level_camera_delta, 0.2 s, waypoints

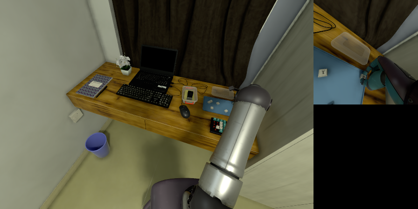R 563 674 640, 0 100 0, 42 0 91, 3, tips 15 34 125, 16 59 126, 7 43 74, -10 40 66, -22 39 59. Base. Camera 694, 0 74 68, 100 0 0

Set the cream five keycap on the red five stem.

R500494500500500500497t501506498i501495498m500500497r500500498l501500497 B500500500
